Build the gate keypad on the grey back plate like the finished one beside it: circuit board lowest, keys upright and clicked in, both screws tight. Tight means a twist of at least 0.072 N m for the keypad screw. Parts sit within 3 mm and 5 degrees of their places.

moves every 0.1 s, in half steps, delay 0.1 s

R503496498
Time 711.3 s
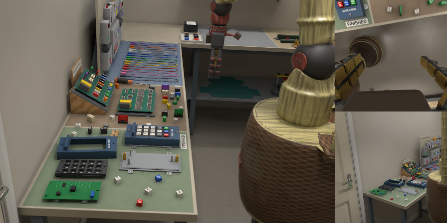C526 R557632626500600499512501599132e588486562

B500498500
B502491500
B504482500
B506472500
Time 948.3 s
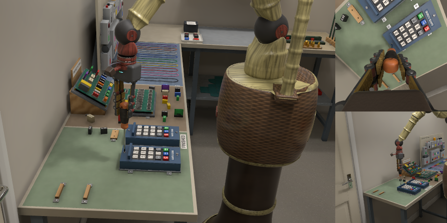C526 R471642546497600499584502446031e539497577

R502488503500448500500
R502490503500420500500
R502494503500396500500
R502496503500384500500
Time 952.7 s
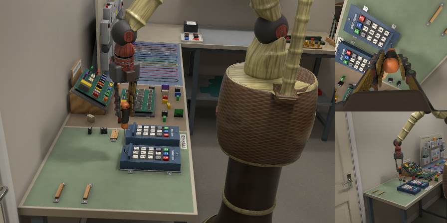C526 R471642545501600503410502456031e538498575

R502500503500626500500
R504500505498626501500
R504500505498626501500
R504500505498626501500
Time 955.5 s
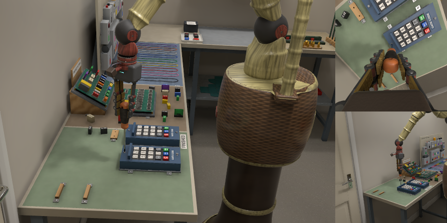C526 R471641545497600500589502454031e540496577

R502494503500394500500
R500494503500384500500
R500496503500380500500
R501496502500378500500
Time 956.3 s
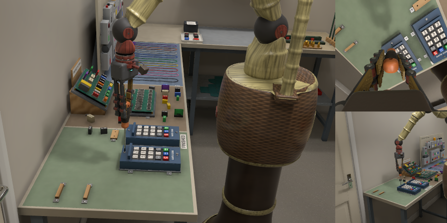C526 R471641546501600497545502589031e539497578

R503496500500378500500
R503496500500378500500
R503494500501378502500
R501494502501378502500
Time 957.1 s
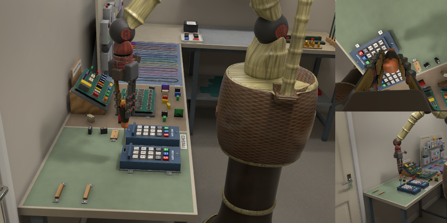C526 R471641545503600501406502534031e538498576

R504496502502378499500
R503496500500378500500
R504496502500384500500
R504496502500394500500
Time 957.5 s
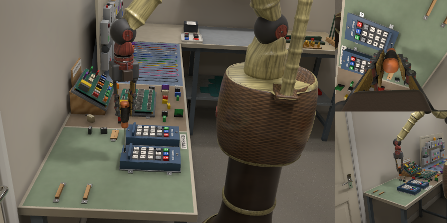C526 R471641545501600503412502453031e538498576

R504494502501410502500
R503496500501428502500
R503496500500458500500
R504496502500482500500
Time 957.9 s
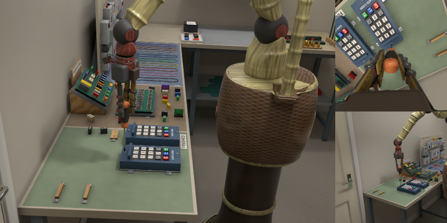C526 R471641545499600503453502412031e540497576

Re485502493
hold
hold
hold
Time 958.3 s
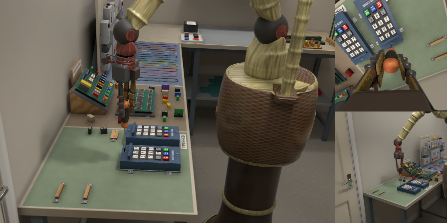C526 R471641545499600503456502410031e539497576

R501502502
R501508502499506498500
R500506503499528498500
R501500502500556500500
R502500503498588501500
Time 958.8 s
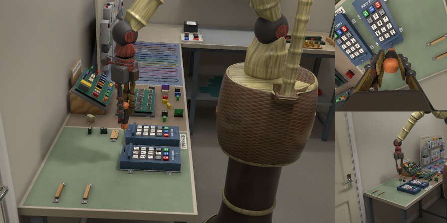C526 R471642545500600503450503414031e538498575

R502500503498610501500
R502500503498624501500
R502500503500626500500
R502500503500628500500
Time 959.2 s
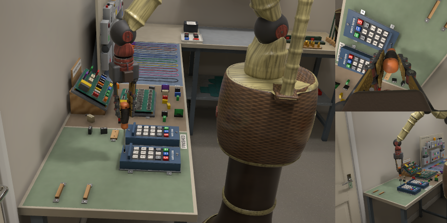C526 R471642545502600502406502465031e537499576

R502500503498628501500
R504500505498628501500
R504500505498626501500
R505500504498626501500
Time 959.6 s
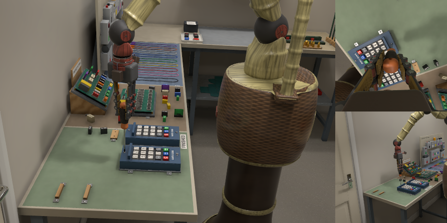C526 R471642545503600501413502549031e537499576

R505500504498628501500
R505500504498628501500
R504500502497628500500
R504500502499628498500
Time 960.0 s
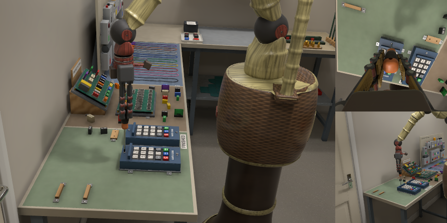C526 R471642546502600498482502598031e538498577

R504500502498628501500
R506500501498626501500
R506500501498626501500
R504500502498628501500
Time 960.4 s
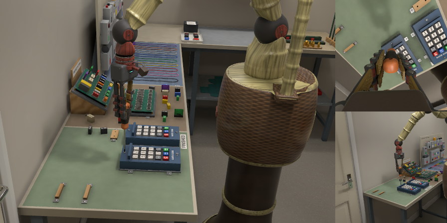C526 R471642546500600498563502578031e538498578

R504500502497628500500
R504500502497624500500
R506500501498618501500
R504500499498602501500
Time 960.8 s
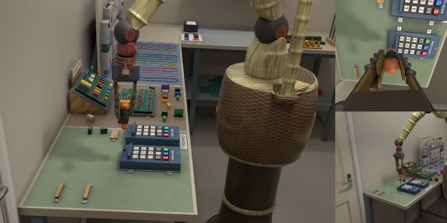C526 R471642546498600499600502503031e539497577

R503500500498584501500
R501500502497550500500
R502500503498522501500
R504500502
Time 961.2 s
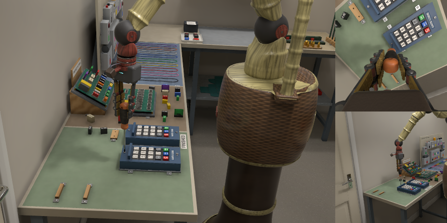C526 R471642545498600500586502448031e539498577

hold
hold
R502494503498492501500
R502488503498480501500
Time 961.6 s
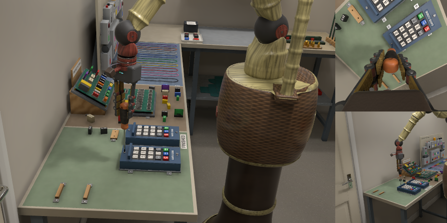C526 R471642545497600500584503446031e540497577

R502488503500450500500
R501490502500420500500
R502494503500394500500
R502494503500384500500
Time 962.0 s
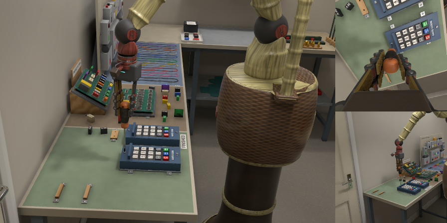C526 R471641545497600499597502475031e540497577

R502496503500378500500
R502496503502378499500
R501496502502378499500
R501496502500378500500
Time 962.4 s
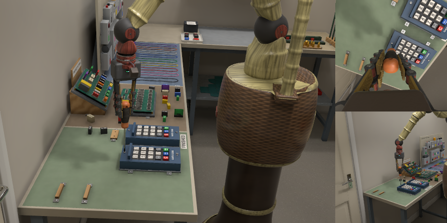C526 R471641546499600497584502554031e540497578

R501496502500376500500
R502496503500376500500
R503496500500378500500
R503496500500378500500
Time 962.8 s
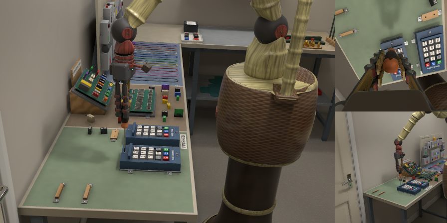C526 R471641546502600498515502599031e539498578

R503496500501378502500
R501496502501376502500
R503496500500376500500
R503496500502376499500
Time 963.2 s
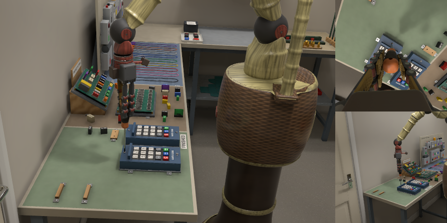C526 R471641545503600499436502577031e538498577

R503496500500378500500
R503496500501378502500
R502494503500378500500
R504494502500378500500
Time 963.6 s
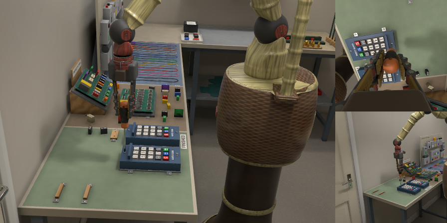C526 R471641545502600502400502503031e538499576

R504496502500384500500
R504496502501394502500
R504496502500410500500
R503496500500428500500
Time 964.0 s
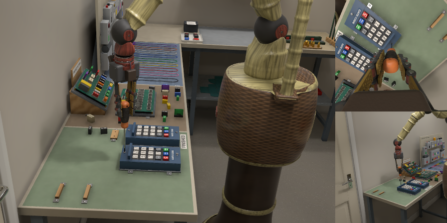C526 R471641545500600503428502431031e539498576

R503498500500458500500
R503496500500482500500
hold
R502496503
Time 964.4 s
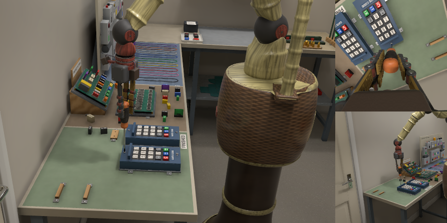C526 R471641545500600503455502411031e540498576

hold
hold
R504502502
R504506502501506502500
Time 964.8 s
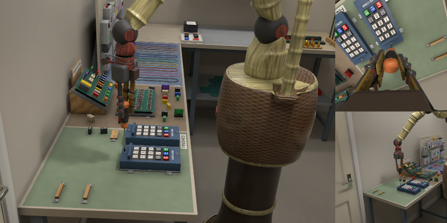C526 R471641545500600503456502410031e539498576

R504506502501528502500
R501500502500556500500
R501500502500586500500
R501500502500608500500
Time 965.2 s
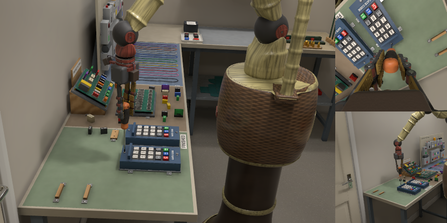C526 R471642545500600503440502420031e539499576

R502500503498620501500
R502500503498624501500
R504500505498626501500
R502500503498626501500
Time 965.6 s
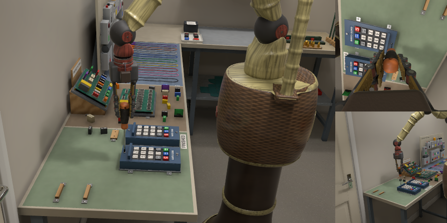C526 R471642545502600502401502485031e538500576

R502500503498624501500
R502500503500622500500
R502500503498610501500
R504500505498596501500
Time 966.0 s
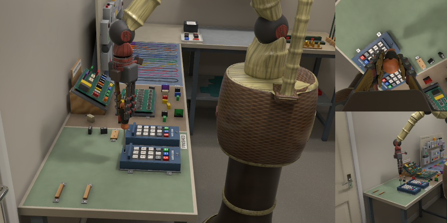C526 R471642545503600501423502564031e538500577

R504500505498576501500
R502500503498558501500
R504500502500534500500
hold
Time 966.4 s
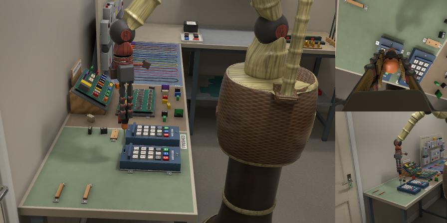C526 R471642546503600499467502594031e538499577

hold
hold
R504500502500524500500
R502500503498544501500
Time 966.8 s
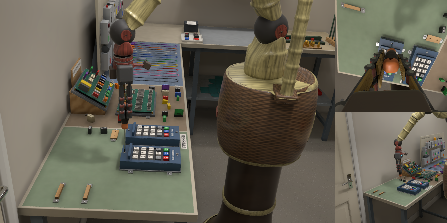C526 R471642545502600499473502596031e538499577

R502500503498538501500
hold
R504500502500506500500
hold
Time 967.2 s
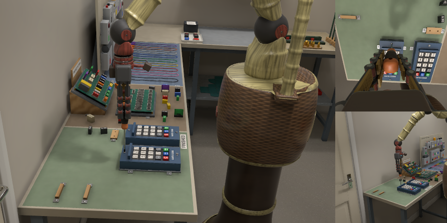C526 R471642546502600498492502600031e538499578

hold
R504498502500492500500
R504494502500484500500
R504476502500486500500
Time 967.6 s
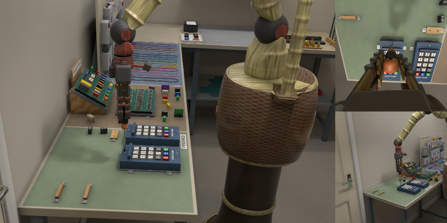C526 R471642546502600498491502600031e538499578

R506456501500488500500
R520446500500468500500
R538454502500438500500
R554474500500412500500
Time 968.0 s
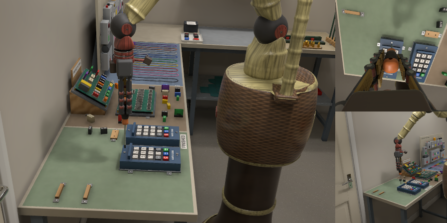C526 R472636545502600498478502597031e542496579

R560488501502400499500
R562496500502394499500
R562496500502390499500
R564498500500390497500
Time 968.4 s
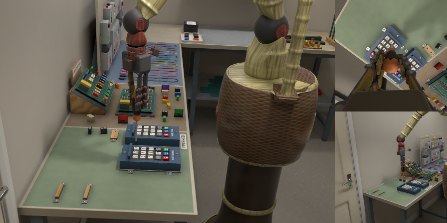C526 R483633545502600500423502564031e549491579

R567496501500390497500
R567496501500392500500
R566496502500390500500
R564496500500390500500
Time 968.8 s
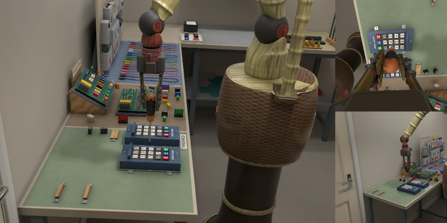C526 R495633545502600502400502493031e557487580

R564496500500390497500
R564496500502392499500
R563496502502396499500
R557496501500404500500
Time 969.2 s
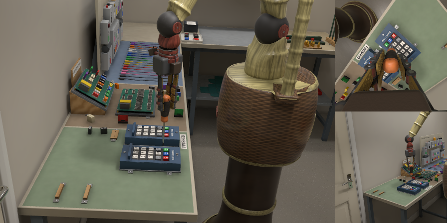C526 R508633545500600503433503426031e564484581

R550498501499416498500
R541508502499432498500
R531518502500448497500
R518526502500470500500
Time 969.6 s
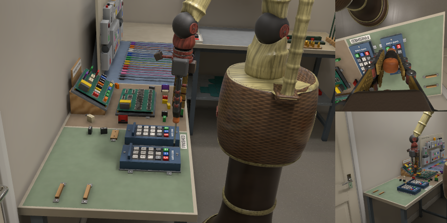C526 R518634546498600503485502401031e570481582

R508524501500488500500
R504514502
hold
hold
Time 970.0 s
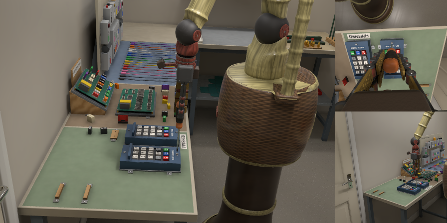C526 R520639545498600503499503400031e568483580

hold
hold
R503502500500496500500
R503506500500492500500
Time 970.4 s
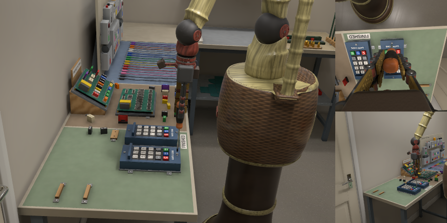C526 R520639546498600502499502400031e569483580

R503510500
R503508500498500501500
R503506500498518501500
R501500502498536501500
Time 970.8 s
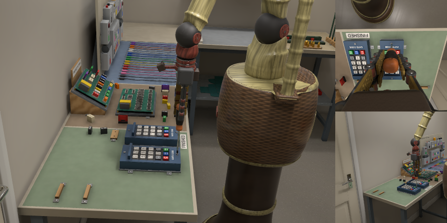C526 R520641545498600503502503400031e567484579

R501498502500554500500
R501500502500564500500
R501500502500564500500
R501498502498554501500
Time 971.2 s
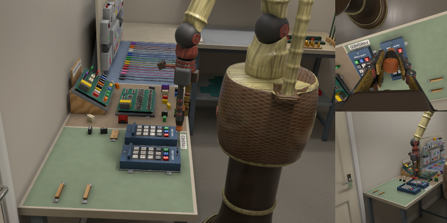C526 R520641545499600503470503405031e567485578

R502498503498534501500
hold
hold
hold
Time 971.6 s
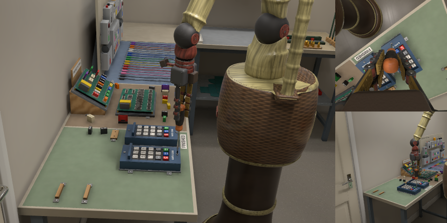C526 R520641545500600503446503416031e566485578

R503498500500526500500
R503498500500556500500
R501500502498586501500
R502500503498604501500
